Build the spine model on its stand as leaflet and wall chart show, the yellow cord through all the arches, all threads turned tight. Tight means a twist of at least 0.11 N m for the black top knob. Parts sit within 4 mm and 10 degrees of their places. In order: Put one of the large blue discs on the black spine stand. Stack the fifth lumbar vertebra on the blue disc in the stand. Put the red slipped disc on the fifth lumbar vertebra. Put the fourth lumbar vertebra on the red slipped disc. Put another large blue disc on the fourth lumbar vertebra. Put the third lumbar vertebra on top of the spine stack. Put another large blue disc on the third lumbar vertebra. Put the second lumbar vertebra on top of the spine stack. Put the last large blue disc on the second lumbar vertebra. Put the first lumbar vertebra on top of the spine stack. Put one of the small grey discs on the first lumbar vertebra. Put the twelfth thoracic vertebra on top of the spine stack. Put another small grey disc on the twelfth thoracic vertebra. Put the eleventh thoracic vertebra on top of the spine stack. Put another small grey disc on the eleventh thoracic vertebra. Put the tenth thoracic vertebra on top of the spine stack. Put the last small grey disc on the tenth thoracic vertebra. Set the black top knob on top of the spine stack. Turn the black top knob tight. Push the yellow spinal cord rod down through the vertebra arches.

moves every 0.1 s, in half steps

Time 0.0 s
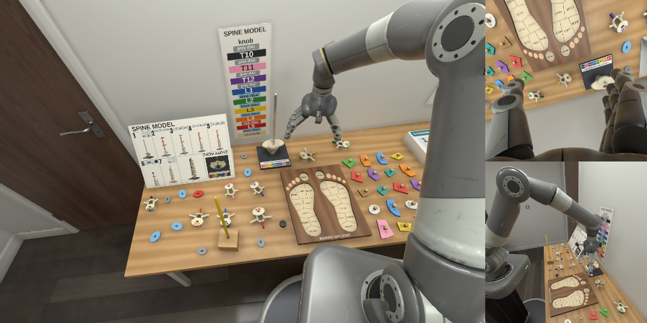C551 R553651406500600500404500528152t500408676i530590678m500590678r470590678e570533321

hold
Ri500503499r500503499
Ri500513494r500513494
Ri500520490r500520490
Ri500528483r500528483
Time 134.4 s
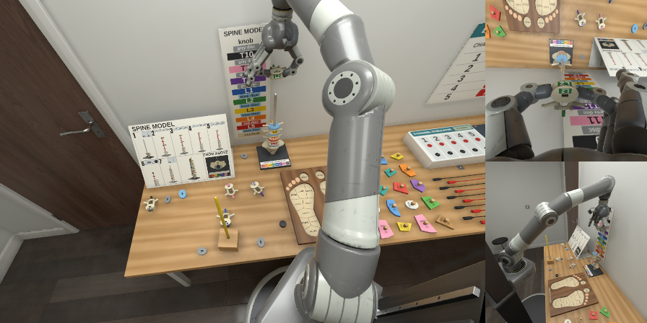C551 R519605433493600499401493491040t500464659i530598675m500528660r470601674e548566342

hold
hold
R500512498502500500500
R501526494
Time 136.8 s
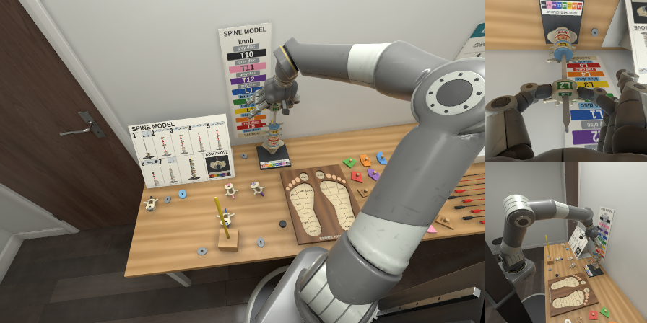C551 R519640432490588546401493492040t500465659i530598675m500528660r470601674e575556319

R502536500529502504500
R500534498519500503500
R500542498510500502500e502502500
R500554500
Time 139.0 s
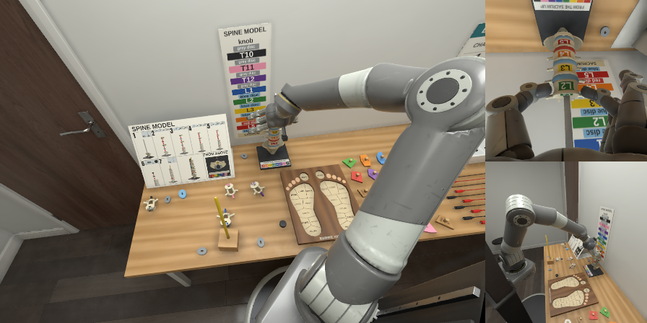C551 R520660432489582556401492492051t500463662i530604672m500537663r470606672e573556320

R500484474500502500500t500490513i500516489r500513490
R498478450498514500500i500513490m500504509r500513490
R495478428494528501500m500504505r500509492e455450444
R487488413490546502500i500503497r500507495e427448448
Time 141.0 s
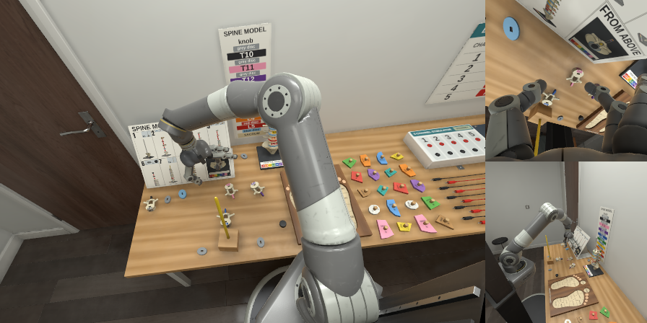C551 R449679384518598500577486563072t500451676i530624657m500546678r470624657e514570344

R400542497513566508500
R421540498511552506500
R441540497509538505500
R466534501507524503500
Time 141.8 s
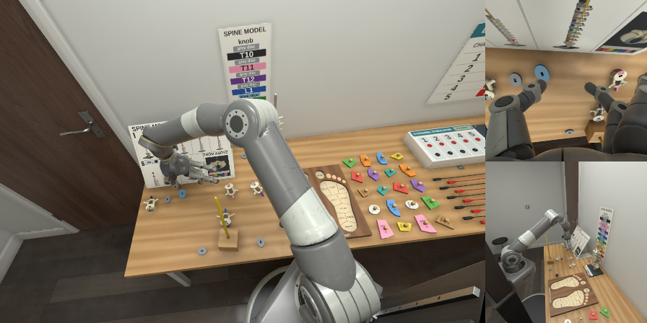C551 R425694383514599502598486512072t500451676i530624657m500546678r470624657e497582346

hold
R500510500
R500520500
R500532500e500520512
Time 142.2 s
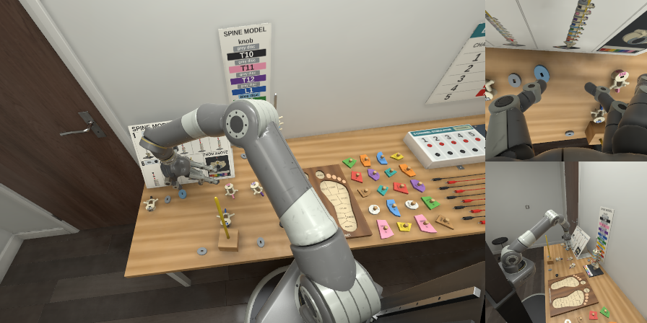C551 R425696383514599502598486512072t500451676i530624657m500546678r470624657e497583346

R500540500
R500540500
R498530498
R500520498
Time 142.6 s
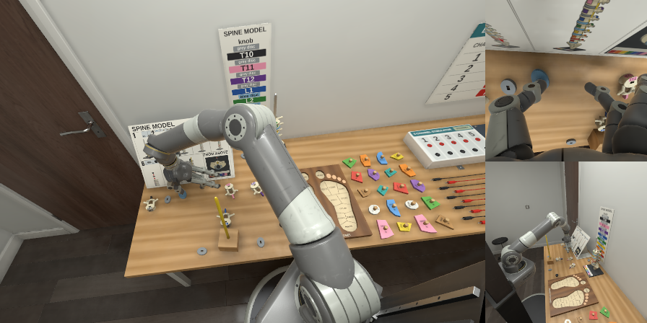C551 R425704383514599502598486512072t500451676i530624657m500546678r470624657e495588348

R502512500
R501504494500502500500
R502504484
R503504467
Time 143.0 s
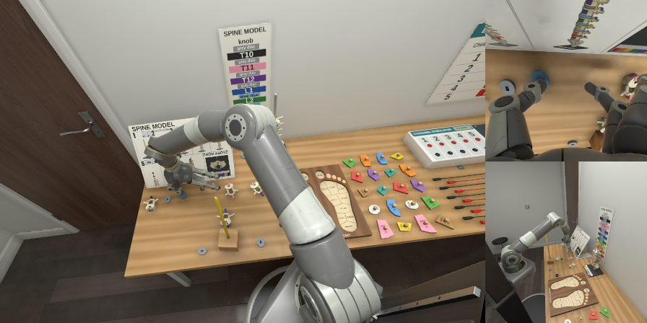C551 R425705381513599502598487511072t500451676i530624657m500546678r470624657e496588348

R503504453
R502504447
R502504447e501486492
R502504459t500500501
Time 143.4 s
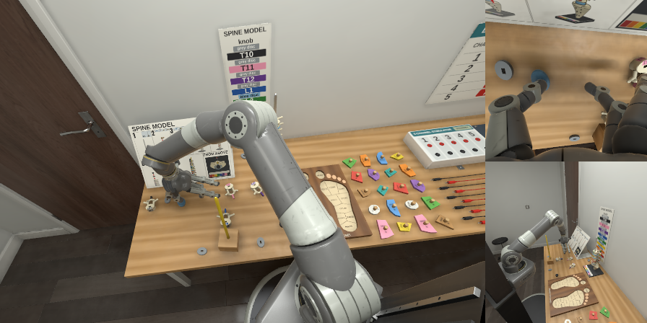C551 R425705371513599502599487511072t500451676i530624657m500546678r470624657e496584346

R502504475
R502504486
hold
hold
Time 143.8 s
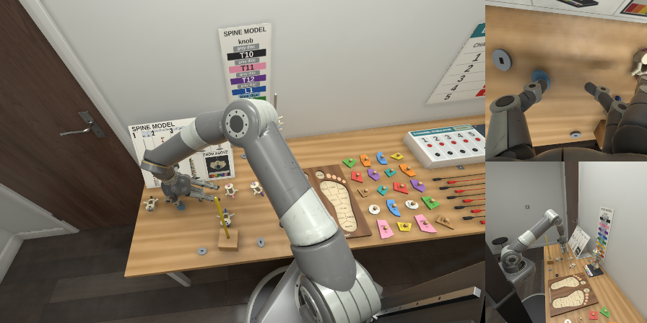C551 R425705368513599502599487511071t500452676i530624657m500546678r470624657e496582346

Rt500499500
R502502500t500503494m500496494
R502490500t500508489m500488482
R500474500500498498500t500511483m500489483
R496452499500496500500t500509491m500501500
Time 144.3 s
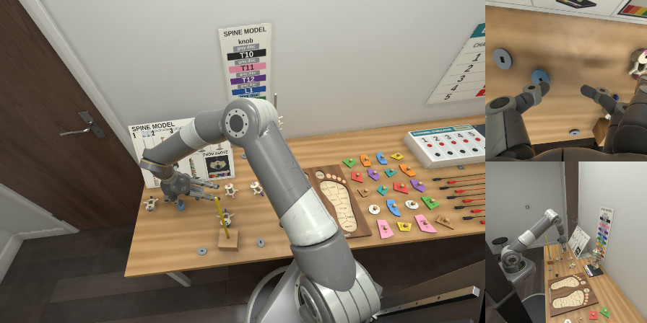C551 R425704368514599502598486511056t500458669i530624657m500536667r470624657e497581345

R494440499498494502500t500503499i500497503m500499503r500497503
R484450500499488504500t500497501i500501500m500498497r500501500e513482494
R476470502499478506500t500498498m500497493
R464486499497470509500t500500495m500499494r500501499
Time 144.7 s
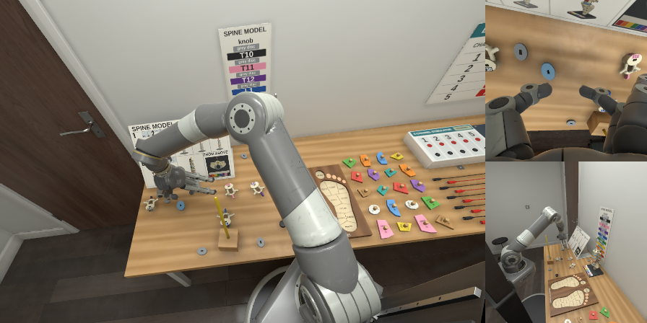C551 R423693368511599502598489519048t500463663i530624658m500534664r470625657e499577343

R458490500496466513500t500501499m500500501r500499501
R464502499496470511500t500503499i500497502m500495500r500497502
R478516501497480507500t500500501i500501499m500500499r500502498
R486538500499488504500t500501501i500500499m500497497r500501499
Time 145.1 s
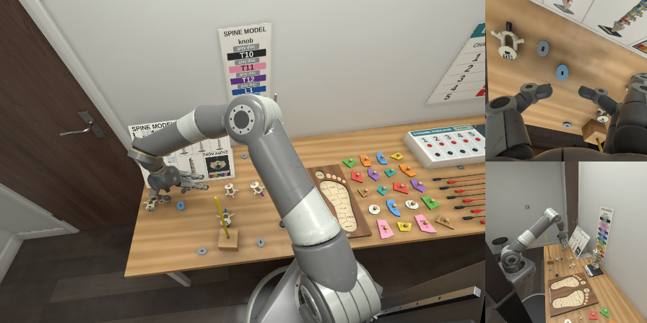C551 R414693368503600501591497542044t500464660i530620661m500531661r470622659e498580345

R492552501t500500499m500502499r500503497e493532517
R498548500500498502500t500500498i500505496
R500530500i500503497r500501499
R500512498
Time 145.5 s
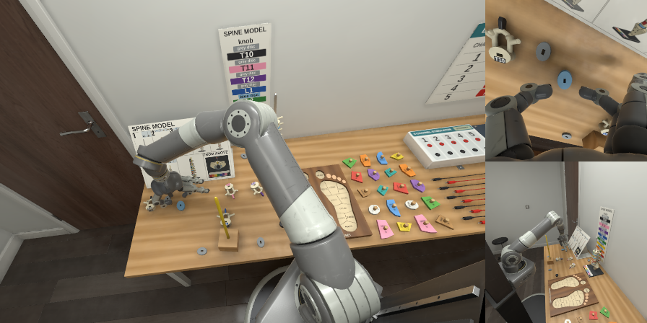C551 R413702368502600501589498545045t500464658i530620661m500533660r470624657e497585348

Ri500505496
Ri500505496
Ri500508493
R502502500i500504496
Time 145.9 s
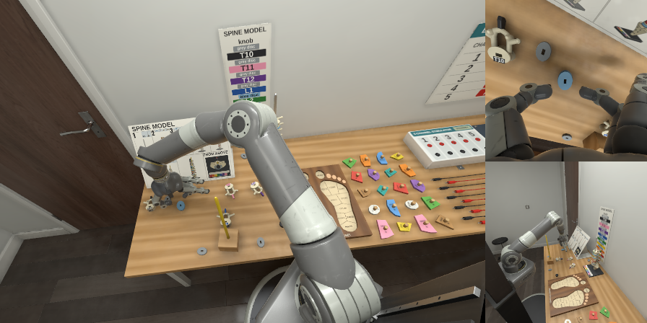C551 R413703368502600501589498545046t500464658i530623658m500533660r470625657e496586348

R502514498500504500500
R501528496500506500500
R501542496500506500500
R501546496
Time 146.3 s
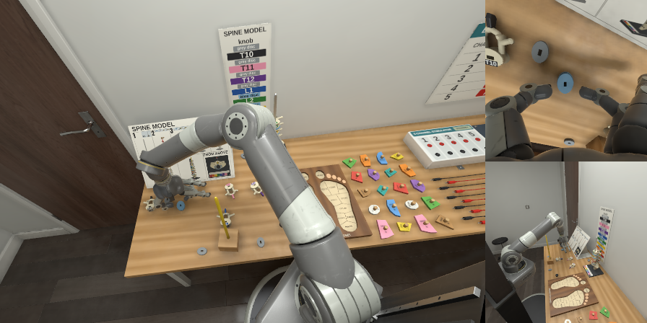C551 R414707367502600501591498542046t500464658i530625657m500533660r470625657e495588348

R500536500500502500500
R500522500
R500508500
hold
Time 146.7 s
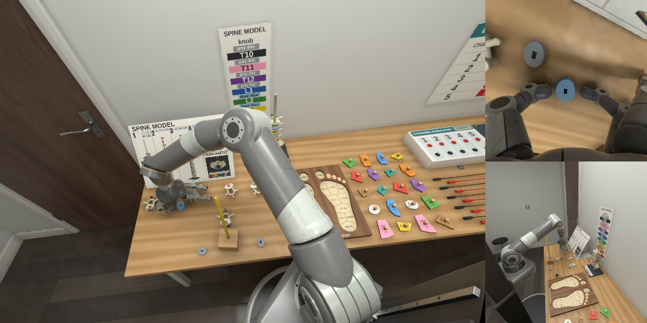C551 R414714367502600501591498541046t500464658i530625657m500533660r470625657e493591349

hold
hold
Rt500507500m500491500
Rt500510500m500488500
Rt500511500m500488500
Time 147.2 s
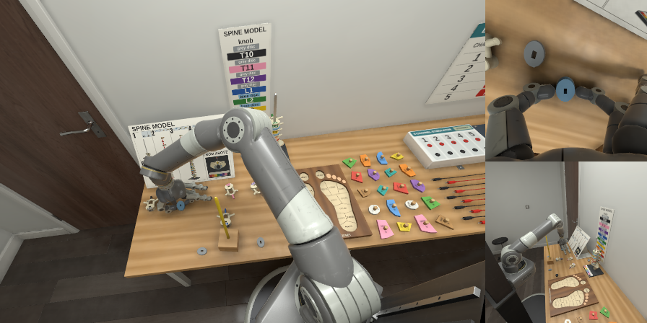C551 R414714367502600501591498541032t500470658i530625657m500525661r470625657e494591349

Rt500511500m500495500
Rt500499499i500499501m500498498r500499501
Rt500499498i500495505m500494496r500494505
Ri500493506m500492496r500493506
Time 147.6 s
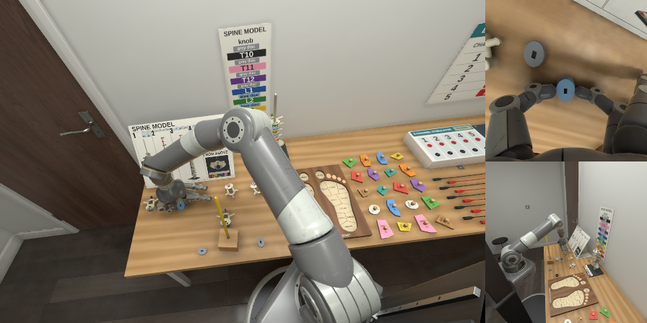C551 R414714367502600501591498541030t500471658i530623659m500524660r470622659e494591349

R500498500t500502498i500493506r500492506
R500494500t500504499i500492506r500492506
R500492500i500492506m500495499r500492506
R500494500i500492506r500492505
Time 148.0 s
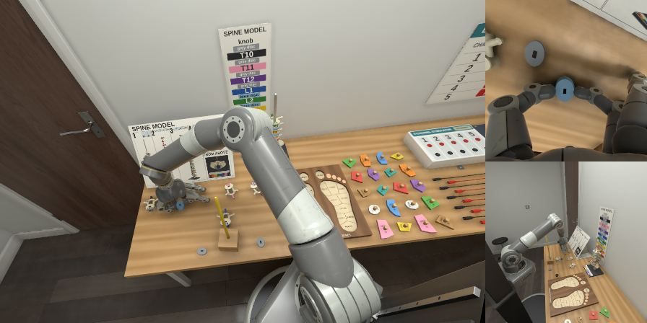C551 R414713367502600501591498541030t500470658i530614665m500523660r470613666e494590349

Ri500492505r500492505
Ri500493505r500492505
Ri500494503r500492505
Ri500495503r500492505
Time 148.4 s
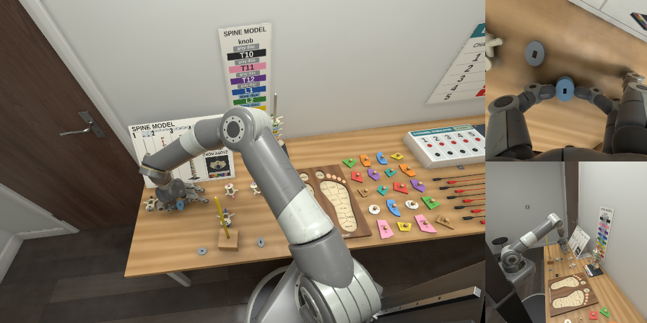C551 R414712367502600501591498541030t500471658i530607670m500523660r470606671e494590349

R500498500
R500490498i500495503r500494503e507494507
R500476498e507480507
R500464502e505464503
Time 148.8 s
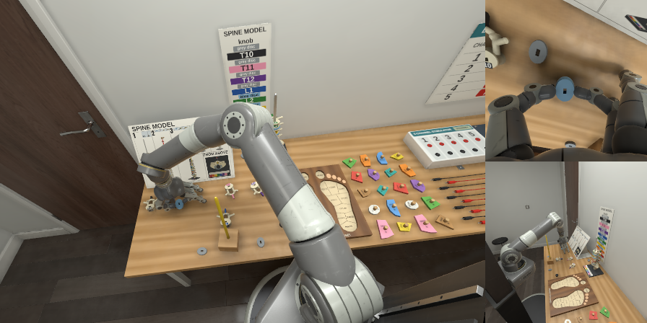C551 R414710367502600501591498541030t500471658i530602673m500523660r470599674e494588349

R500452502r500498501e504454499
R500446500e504450497
R500452500e504454499
R500456500e502456500
